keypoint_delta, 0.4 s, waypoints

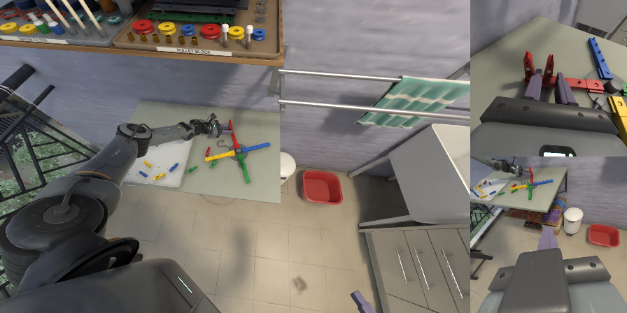R 348 578 -154, -27 43 86, 95 0 30, 0. L -34 772 576, 86 44 25, 25 5 -97, 28. Base. Camera 807, 0 89 45, 100 0 0

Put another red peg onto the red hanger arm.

R500500500 L441462484499502511483525504 B500500500
